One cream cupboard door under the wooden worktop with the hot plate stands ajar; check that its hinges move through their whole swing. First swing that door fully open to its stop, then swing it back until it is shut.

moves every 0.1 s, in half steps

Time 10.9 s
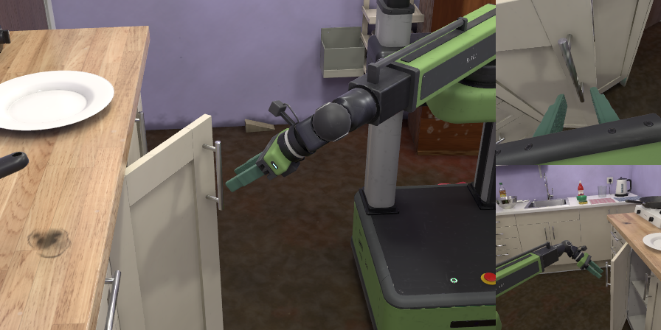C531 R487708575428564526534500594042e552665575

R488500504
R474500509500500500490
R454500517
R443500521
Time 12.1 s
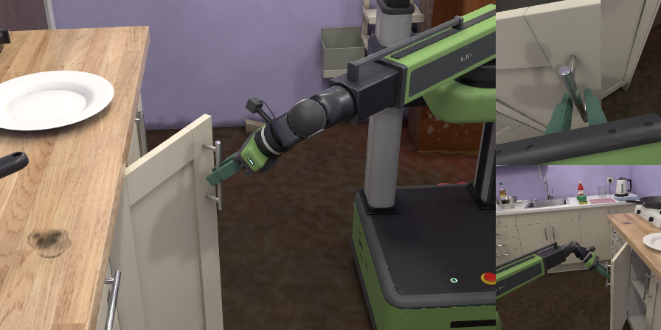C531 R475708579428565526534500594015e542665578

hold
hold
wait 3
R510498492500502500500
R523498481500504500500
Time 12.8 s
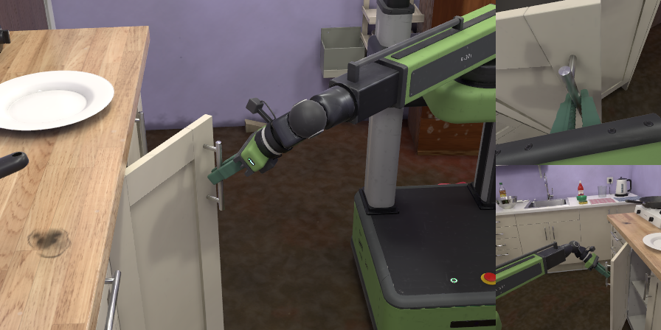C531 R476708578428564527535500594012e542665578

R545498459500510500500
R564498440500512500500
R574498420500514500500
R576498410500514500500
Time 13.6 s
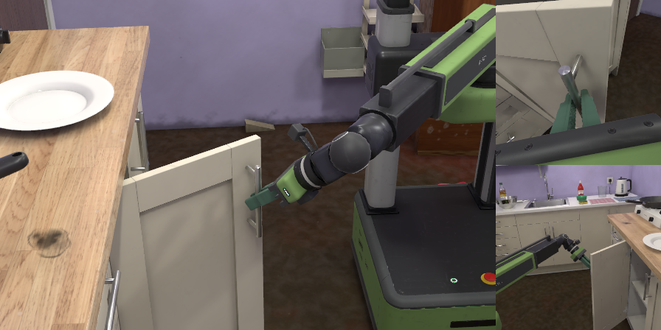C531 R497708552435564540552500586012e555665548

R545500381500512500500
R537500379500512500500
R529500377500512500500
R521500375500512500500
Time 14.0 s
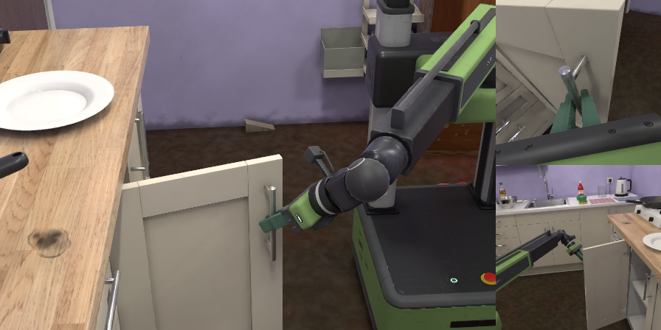C531 R503708533438564545559500581012e557665527

R511500376500510500500
R503500378500508500500
R497500392500506500500
R494500410500504500500
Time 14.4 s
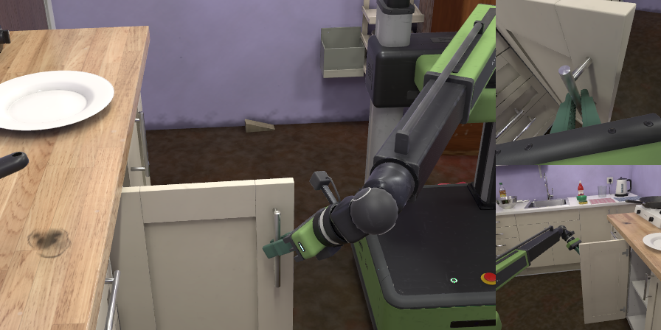C531 R504708514441564549564500577012e556665505

R492500436
R493500458500500500500
R495500476
hold
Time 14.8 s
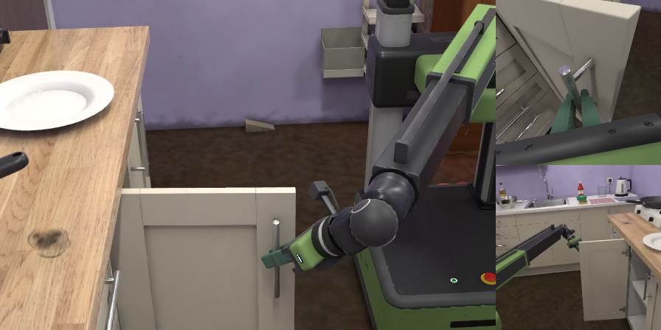C531 R504708508442564550565500576012e554665497

hold
R498500498
R500500516500496500500
R503500550500494500500
R502500588500490500500
R499500618500490500500
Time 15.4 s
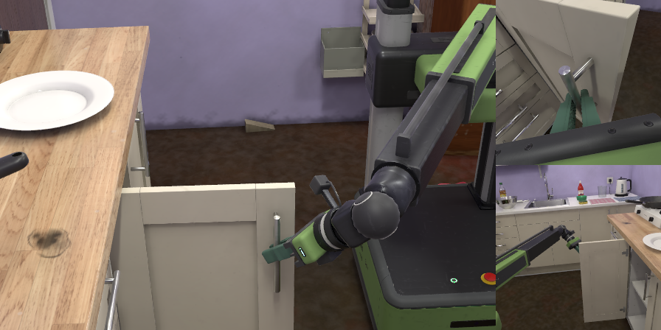C531 R504708514440564547562500579012e556665505

R491500630500490500500
R483500632500490500500
R475500631500490500500
R465500629500488500500
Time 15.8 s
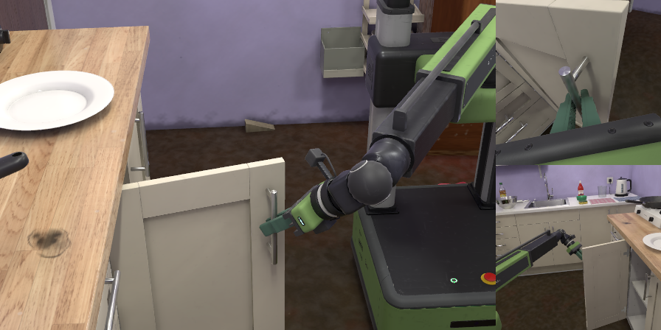C531 R503708535437564543556500583012e558665528

R457500625500486500500
R447500623500486500500
R439500620500486500500
R431500614500486500500
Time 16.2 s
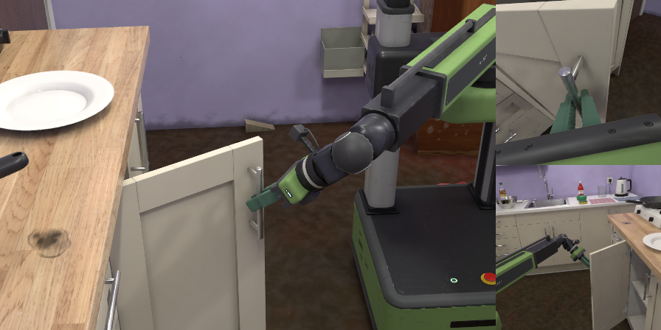C531 R495708555433564537548500588012e555665551

R423500608500484500500
R417500600500482500500
R410500594500480500500
R404500588500480500500
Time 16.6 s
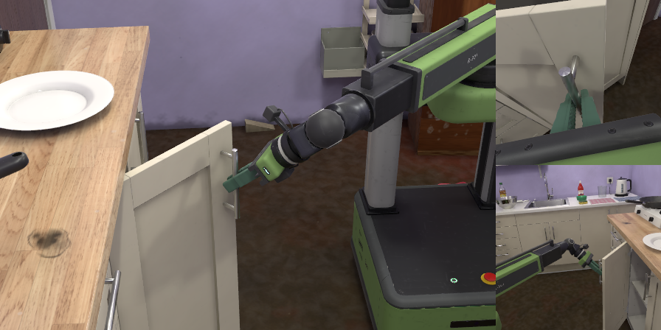C531 R482708573429565529538500593012e547665571

R398500581500480500500
R392500573500478500500
R386500565500476500500
R382500557500474500500
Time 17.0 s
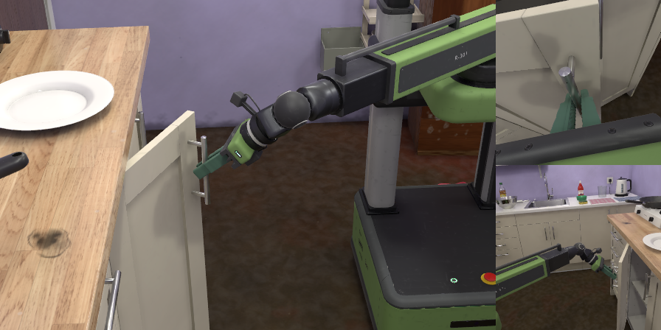C531 R465708586426565519525500597012e535665588

R379500549500474500500
R377500541500474500500
R377500531500474500500
R389500521500474500500
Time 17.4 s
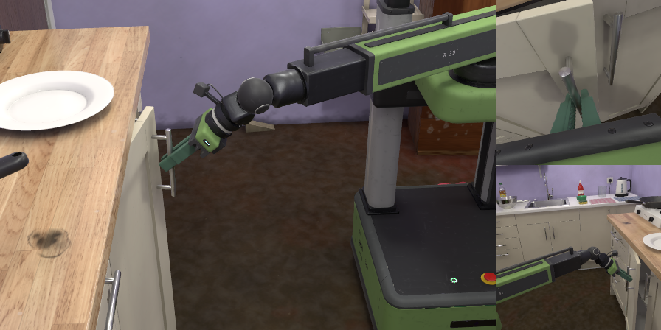C531 R446708593424565506508500600012e518665601

R406500514500478500500
R432500508500482500500
R456500503500488500500
R480500501
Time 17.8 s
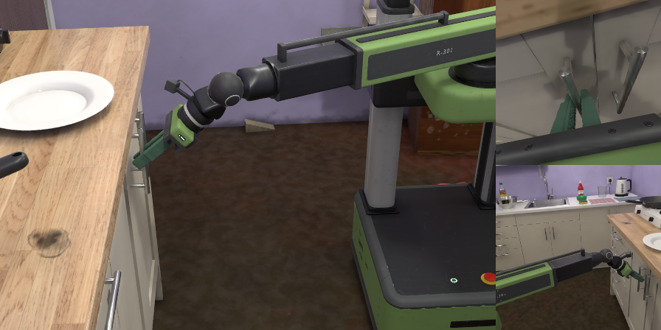C531 R432708595423564497496500600012e506665607

hold
hold
hold
R498500502500500500516
hold
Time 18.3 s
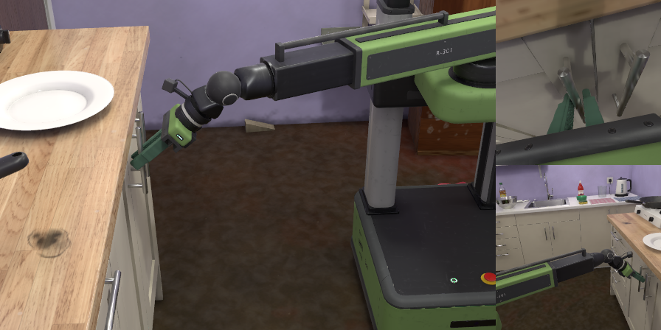C531 R431708596423564496495500600024e506665608

hold
hold
R504500498
R516500498
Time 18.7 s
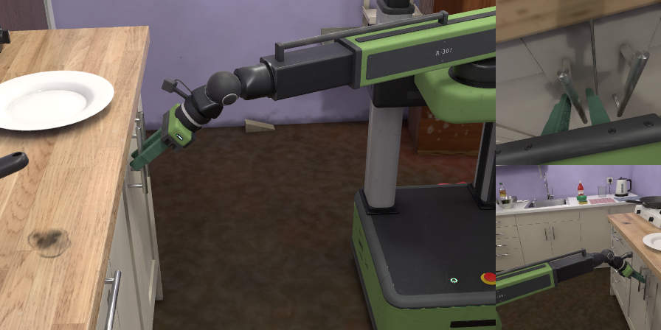C531 R432708595423564496495500600028e506665608

R536500501500500500514
R570500502
R600500505500500500536
R620500507
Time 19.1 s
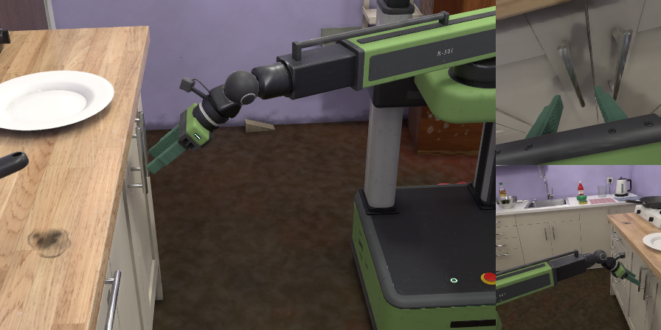C531 R443708596423564496495500600063e515665609

R624500509500500500524
R606502507
R578502506
R544502501
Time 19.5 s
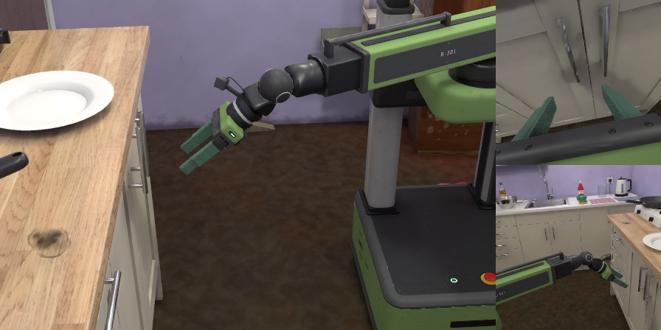C531 R460708597423564496495500600080e532665611

hold
hold
R502502500
hold
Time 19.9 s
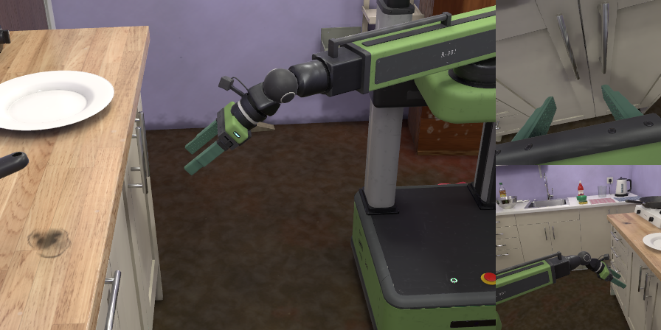C531 R461708596424564496495500600080e535665611

hold
hold
hold
hold
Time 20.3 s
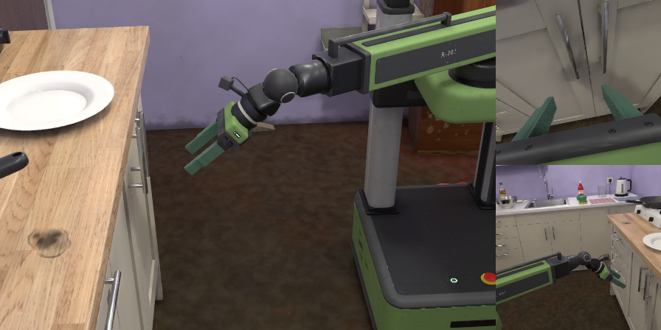C531 R461708596424564496495500600080e535665611

hold
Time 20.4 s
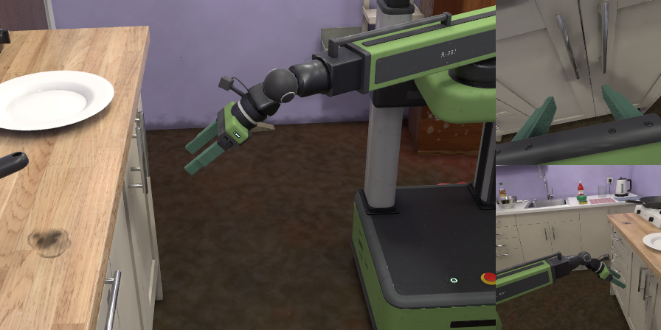C531 R461708596424564496495500600080e535665611

hold
R500500500
done
